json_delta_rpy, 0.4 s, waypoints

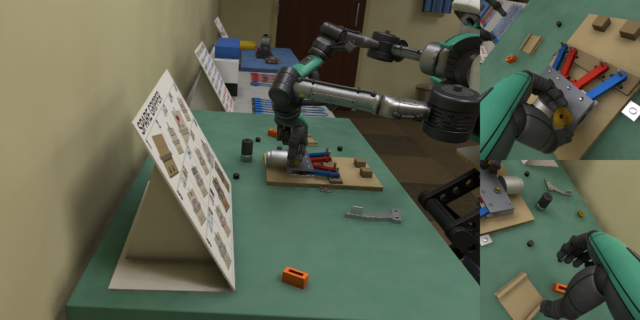R 555 -151 128, 0 -1 -100, 86 51 -1, 67, tips 15 6 125, 21 88 126, 4 88 126, -12 88 122, -28 90 109. L 599 151 56, 1 0 -100, 34 94 0, 28, tips 15 -26 124, 23 -69 125, 6 -69 125, -11 -43 56, -22 -42 51. Base. Camera 747 1239 446, -1 -94 -35, -100 -1 5

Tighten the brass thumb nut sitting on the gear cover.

{"right": {"thumb": {"thumb_x": -0.3, "thumb_y": 0.6, "thumb_z": -0.1}, "index": {"index_x": 0.1, "index_y": -0.5, "index_z": 0.0}, "middle": {"middle_x": 0.0, "middle_y": -0.2, "middle_z": 0.0}, "ring": {"ring_x": 0.0, "ring_y": -0.2, "ring_z": 0.0}}, "left": {"position": {"x": 0.3, "y": -0.1, "z": -0.6}, "rotation": {"roll": 0.0, "pitch": 0.0, "yaw": 13.5}, "grip": 0.33, "thumb": {"thumb_x": 0.0, "thumb_y": 2.4, "thumb_z": 1.0}, "index": {"index_x": 0.0, "index_y": -1.0, "index_z": 0.0}, "middle": {"middle_x": 0.0, "middle_y": -0.1, "middle_z": 0.0}, "ring": {"ring_x": 0.1, "ring_y": 2.5, "ring_z": 7.9}, "little": {"little_x": 1.0, "little_y": 2.2, "little_z": 4.7}}, "base": {"forward": -0.2, "left": -0.1, "turn_left": 0.0}}
